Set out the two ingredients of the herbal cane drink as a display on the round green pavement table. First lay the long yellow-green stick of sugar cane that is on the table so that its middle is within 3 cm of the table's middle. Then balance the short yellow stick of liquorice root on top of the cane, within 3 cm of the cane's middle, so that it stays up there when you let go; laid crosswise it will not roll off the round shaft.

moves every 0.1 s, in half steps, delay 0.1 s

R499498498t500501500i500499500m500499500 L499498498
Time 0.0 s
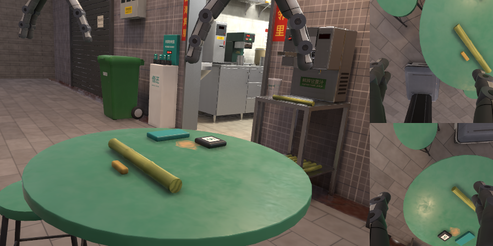C513 R519501355499600500401499517126t500425646i512574647m488574647e500444340 L426494429500600499598500483126t500575645i512426647m488426647e412438409

R489506509500496500500t500509500i500491500m500491500
R477518530499492498500t500512500i500488500m500488500
R463530549497484499500t500511500i500489500m500489500
R455540562494478499500t500508499i500490499m500490499
R451546567494474499500t500506500i500489500m500489500
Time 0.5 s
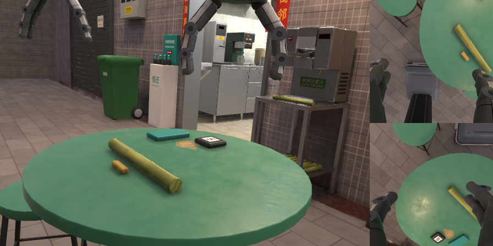C513 R514506363500600498400500508106t500438646i512561647m488561647e497448345 L426494429500600499599500483126t500575645i512426647m488426647e412438409

R448548569496470498500t500506500i500489500m500489500
R448548569496468498500t500506500i500488500m500488500
R448548569494468499500t500507500i500490500m500490500
R449550568494466499500t500508500i500496500m500496500
R451554567494466499500t500508500i500497500m500497500
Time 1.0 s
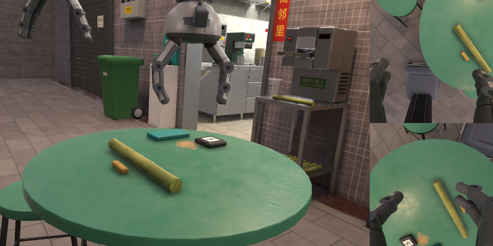C513 R501520382503600492402501480081t500447646i512545647m488545647e485459364 L426494429500600499599500483126t500575645i512426647m488426647e412438409

R454556565493466497500t500498500
R455560562494468499500t500504500i500492499m500492499
R457564558494470499500t500502500i500499500m500499500
R461568553496472498500t500505500i500501500m500501500
R467568541497476499500t500504499
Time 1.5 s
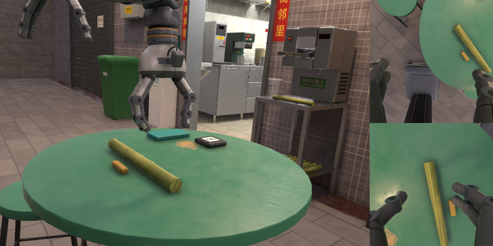C513 R489537398507599488412500452071t500453646i512540647m488540647e474473382 L426494429500600499599500483126t500575645i512426647m488426647e412438409

R476562528497482499500t500503500
R487540516500490500500
R493516507
hold
hold
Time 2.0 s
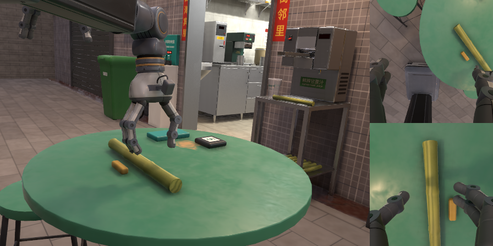C513 R485549404509599487418500442069t500456646i512543647m488543647e469484389 L426494429500600499599500483126t500575645i512426647m488426647e412438409

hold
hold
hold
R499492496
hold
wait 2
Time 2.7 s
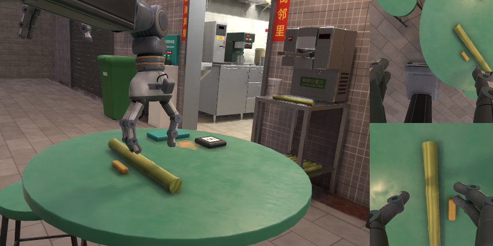C513 R485548404509599487418500442069t500456646i512543647m488543647e469484389 L426494429500600499599500483126t500575645i512426647m488426647e412438409

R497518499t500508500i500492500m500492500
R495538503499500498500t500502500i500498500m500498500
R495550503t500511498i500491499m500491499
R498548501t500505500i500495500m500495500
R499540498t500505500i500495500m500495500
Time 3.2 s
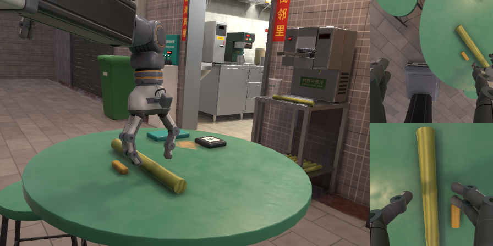C513 R484557405509599487418500442056t500464645i512536646m488536646e469490390 L426494429500600499599500483126t500575645i512426647m488426647e412438409

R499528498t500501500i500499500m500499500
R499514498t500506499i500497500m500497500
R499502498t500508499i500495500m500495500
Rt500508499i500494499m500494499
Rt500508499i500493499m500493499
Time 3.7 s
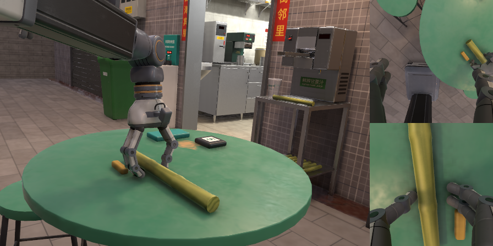C513 R484562405509599487418500442041t500472645i512530646m488530646e469496390 L426494429500600499599500483126t500575645i512426647m488426647e412438409

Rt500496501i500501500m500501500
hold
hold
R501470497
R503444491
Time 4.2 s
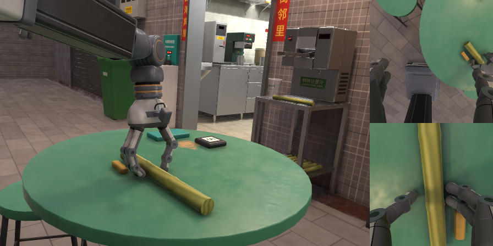C513 R484562405509599487418500442045t500468646i512530646m488530646e469496390 L426494429500600499599500483126t500575645i512426647m488426647e412438409

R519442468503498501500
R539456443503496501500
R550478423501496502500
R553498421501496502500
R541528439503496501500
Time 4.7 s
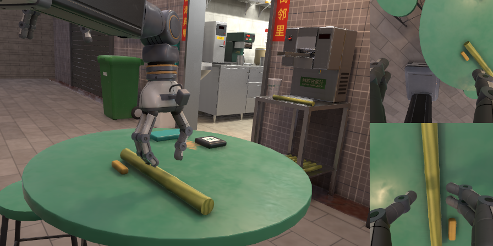C513 R493551392509599489420500440046t500468646i512531646m488531646e474486379 L426494429500600499599500483126t500575645i512426647m488426647e412438409

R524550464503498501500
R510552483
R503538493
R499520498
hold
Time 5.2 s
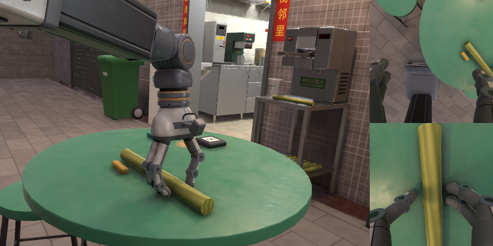C513 R498562385508599490421500439046t500468646i512531646m488531646e480495370 L426494429500600499599500483126t500575645i512426647m488426647e412438409

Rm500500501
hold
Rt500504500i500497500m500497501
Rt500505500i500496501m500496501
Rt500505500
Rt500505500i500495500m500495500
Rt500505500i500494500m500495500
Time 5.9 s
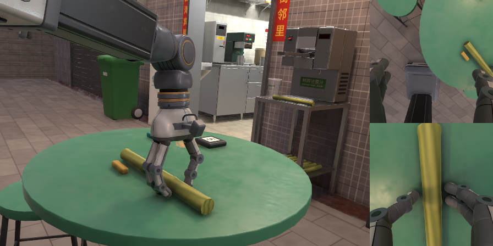C513 R498562385508599490421500439039t500473646i512527647m488530646e480495371 L426494429500600499598500483126t500575645i512426647m488426647e412438409

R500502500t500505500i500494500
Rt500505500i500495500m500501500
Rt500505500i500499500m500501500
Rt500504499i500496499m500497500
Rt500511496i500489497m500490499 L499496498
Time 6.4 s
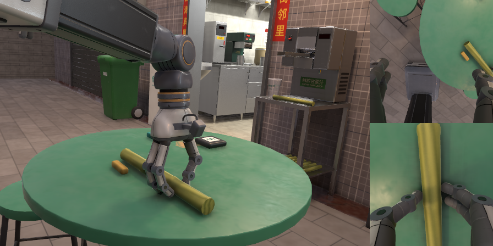C513 R498562385508599490421500439030t500479646i512523647m488529646e480495371 L426494429500600499599500483126t500575645i512426647m488426647e412438409

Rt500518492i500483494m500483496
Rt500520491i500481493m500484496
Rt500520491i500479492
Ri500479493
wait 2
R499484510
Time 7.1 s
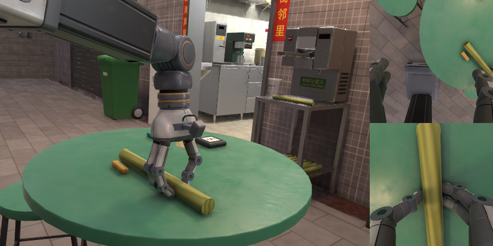C513 R498563385508599490421500439024t500481645i512522647m488523645e480496371 L426494429500600499599500483126t500575645i512426647m488426647e412438409

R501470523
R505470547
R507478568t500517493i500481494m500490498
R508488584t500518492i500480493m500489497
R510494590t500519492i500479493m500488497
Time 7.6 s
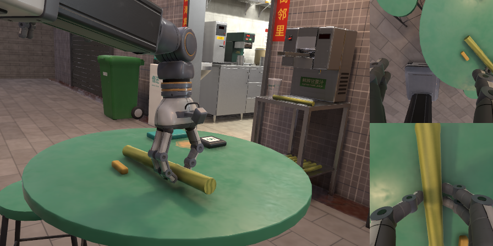C513 R499558395508599490421500439024t500481645i512522647m488523646e481492380 L426494429500600499599500483126t500575645i512426647m488426647e412438409

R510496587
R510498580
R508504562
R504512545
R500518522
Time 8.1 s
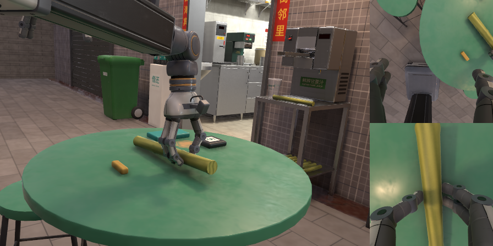C513 R502559417508599490421500439024t500481645i512522647m488523646e485493401 L426494429500600499599500483126t500575645i512426647m488426647e412438409

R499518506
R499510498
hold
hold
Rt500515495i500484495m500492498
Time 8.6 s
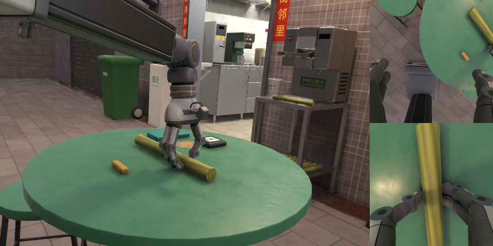C513 R502563420508599490421500439024t500481645i512522647m488523646e486496404 L426494429500600499599500483126t500575645i512426647m488426647e412438409

Rt500505498i500494498m500497499
R499496498t500499500i500501500m500501500
R499492498t500498500i500502500m500502500
R498474497t500498500i500503500m500504500
R495454496500502500500t500497500i500504500m500504500
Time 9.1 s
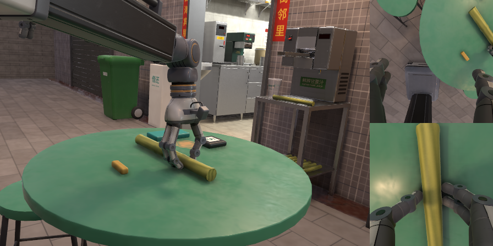C513 R502561420508599490421500439030t500478645i512524647m488525646e486495404 L426494429500600499599500483126t500575645i512426647m488426647e412438409

R487446495500510500500t500486500i500511500m500512501
R478452493502520499500t500479500i500518500m500519501
R473462492503528501500t500480500i500517499m500517500
R472474490503534501500m500510500
R472482490503538501500
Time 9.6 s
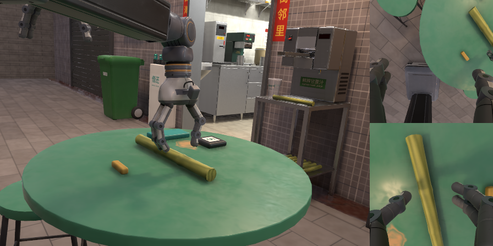C513 R497551418506599490412501453068t500457645i512541647m488543647e483487402 L426494429500600499599500483126t500575645i512426647m488426647e412438409

R472488490503538501500
R472490490503536501500i500501500
R473492492503536501500
R474494491503538501500
R474496491503538501500
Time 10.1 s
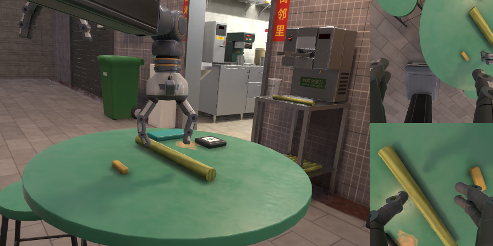C513 R490549416503600491401502486073t500454645i512545646m488545647e478484399 L426494429500600499599500483126t500575645i512426647m488426647e412438409

R474498491503536501500
R474498491503536501500
R477496491504536502500
R476496492504536502500
R474496491503538501500
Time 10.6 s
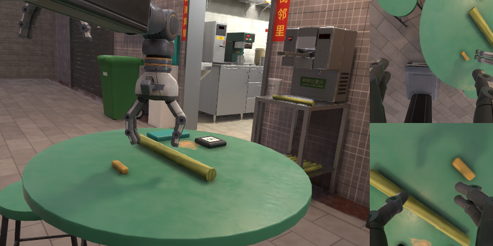C513 R484549414499600493402501520073t500454645i512545646m488545647e474484396 L426494429500600499599500483126t500575645i512426647m488426647e412438409

R474498491503538501500
R474498491503536501500
R474498491503536501500
R474496491503536501500
R472498490503536501500
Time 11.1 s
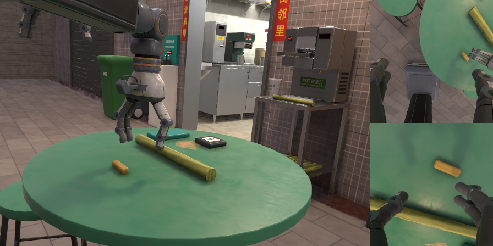C513 R477549412497600496415500552073t500454645i512545646m488545647e469484392 L426494429500600499599500483126t500575645i512426647m488426647e412438409

R469498490503538501500
R469500490503538501500
R468504488504536499500
R469506490503534501500
R480504492503522501500
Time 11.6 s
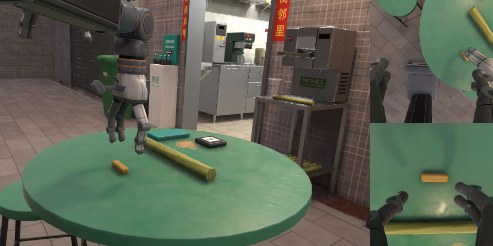C513 R469550410497600500437498578073t500454645i512545646m488545647e463484387 L426494429500600499599500483126t500575645i512426647m488426647e412438409

hold
R496498498500500500500
hold
R499502498
R494524499
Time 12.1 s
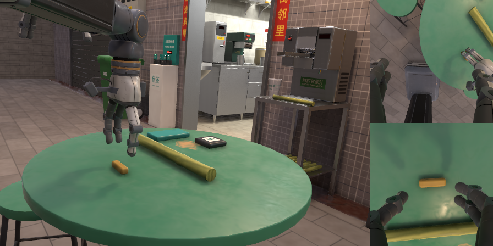C513 R467551409497600501442498582073t500454645i512545646m488545647e461485386 L426494429500600499599500483126t500575645i512426647m488426647e412438409

R490548499
R491554501
R497544499
R499522498
hold
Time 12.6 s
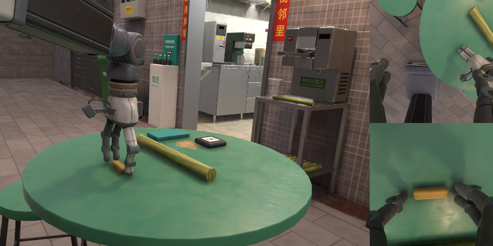C513 R466562410497600500442498582073t500454645i512545646m488545647e460494386 L426494429500600499599500483126t500575645i512426647m488426647e412438409

hold
Rt500504500i500496500m500496500
Rt500512500i500488500m500488500
R499498498t500512500i500488500m500488500
Rt500512500i500488500m500488500
Rt500501500i500499500m500499500
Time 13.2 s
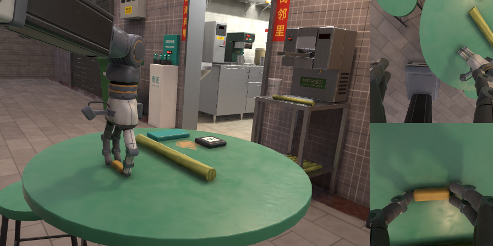C513 R466563410497600501442498582055t500464646i512535647m488535647e460495386 L426494429500600499599500483126t500575645i512426647m488426647e412438409

Rt500504499i500498499m500498499
Rt500507498i500496499m500495499
Rt500508498i500495499m500494499
Rt500509498i500493499m500492499
Ri500492499
Rt500508499m500492499
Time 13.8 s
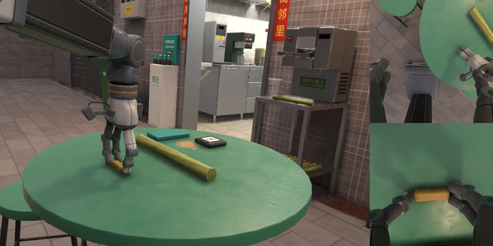C513 R466563410497600501442498582051t500466645i512534646m488534647e460495386 L426494429500600499599500483126t500575645i512426647m488426647e412438409

hold
hold
R500474500500506500500
R503454501500512500500
R507448503500522500500
R511456505500532500500
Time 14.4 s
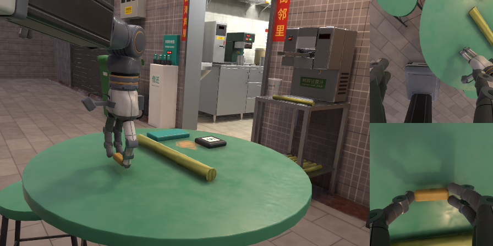C513 R467557410497600501447498585051t500465645i512534646m488534647e460491386 L426494429500600499599500483126t500575645i512426647m488426647e412438409

R514464510500536500500
R519472514500536500500
R521478517500536500500
R523484516500536500500
R523488516500536500500
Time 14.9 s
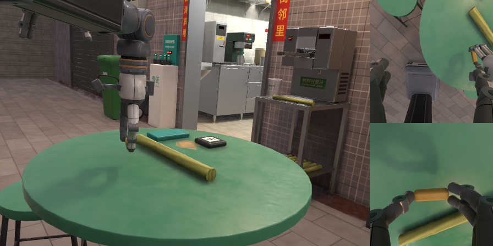C513 R471549414497600501478498598051t500465645i512534646m488534647e464485389 L426494429500600499599500483126t500575645i512426647m488426647e412438409

R523490516500536500500
R523492516500536500500
R523494516502536499500
R522496514502538499500
R522496514500538500500
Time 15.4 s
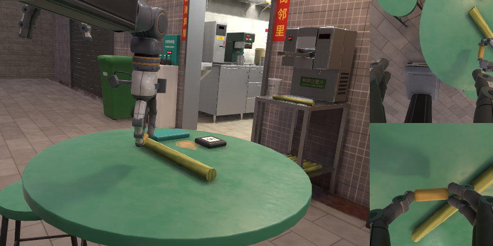C513 R478548418498600502512498599051t500465645i512534646m488534647e469483393 L426494429500600499599500483126t500575645i512426647m488426647e412438409

R523496516500536500500
R523496516502536499500
R523496516502536499500
R523496516500536500500
R524496518500536500500
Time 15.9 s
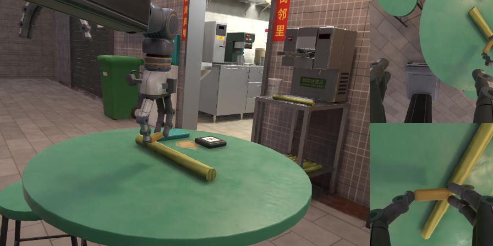C513 R484548423499600503544498590051t500465645i512534646m488534647e474483398 L426494429500600499599500483126t500575645i512426647m488426647e412438409

R525498519500536500500
R527500518500536500500
R528504520502536499500
R524512518502534499500
R519518514500530500500
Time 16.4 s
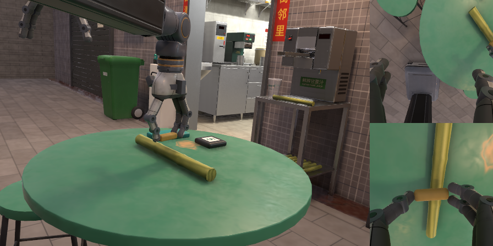C513 R492549429500600503572498570051t500465645i512534646m488534647e480484403 L426494429500600499599500483126t500575645i512426647m488426647e412438409

R510512508500518500500
R503502501
hold
hold
R498506501
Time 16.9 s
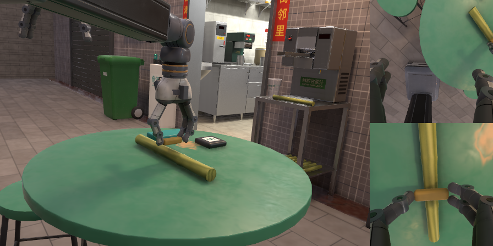C513 R494552430500600503579498561051t500465645i512534646m488534647e482487405 L426494429500600499599500483126t500575645i512426647m488426647e412438409

R498514501
R500514500
R499508498
hold
R499500498
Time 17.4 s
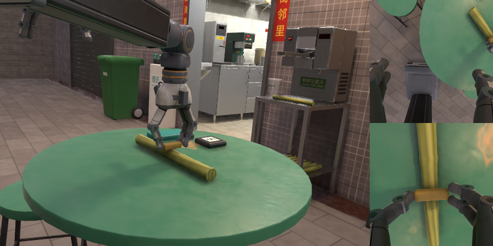C513 R494555430500600503579498562051t500465645i512534646m488534647e483489406 L426494429500600499599500483126t500575645i512426647m488426647e412438409

R499498498
hold
Rt500507499i500495499m500495499
Rt500502500i500498500m500498500
Rt500499500i500501500m500501500
Rt500498500i500502500m500502500
Rt500497500i500503500m500503500
Rt500496500i500504500m500504500
Rt500491500i500509500m500509500
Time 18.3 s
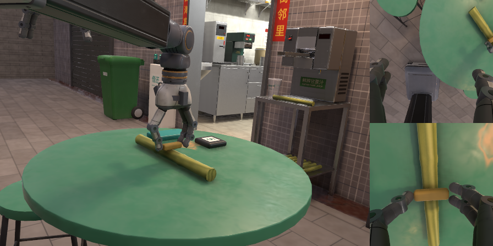C513 R494555430500600503579498562056t500463645i512536646m488536647e483490406 L426494429500600499599500483126t500575645i512426647m488426647e412438409

hold
hold
hold
R499494498
R499476498
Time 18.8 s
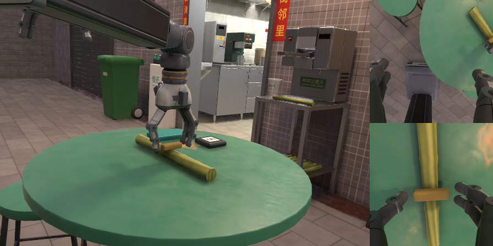C513 R494555430500600503579498562073t500454645i512544646m488544647e483490406 L426494429500600499599500483126t500575645i512426647m488426647e412438409

R499454498
R497432495
R494416492
R489408476
R482408462
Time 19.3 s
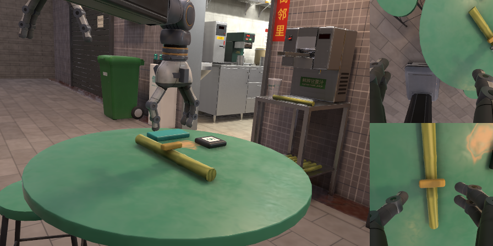C513 R493538428500600503579498562073t500454645i512544646m488544647e481474403 L426494429500600499599500483126t500575645i512426647m488426647e412438409

R477422455
R478442457
R487468473
R495488489
hold
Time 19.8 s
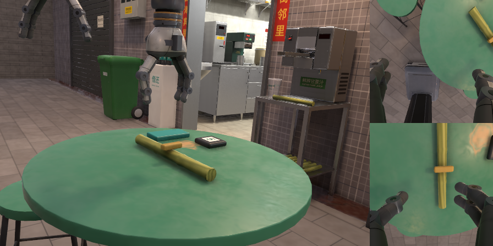C513 R489525420500600503579498562073t500454645i512544646m488544647e477464395 L426494429500600499599500483126t500575645i512426647m488426647e412438409

hold
hold
hold
hold
hold
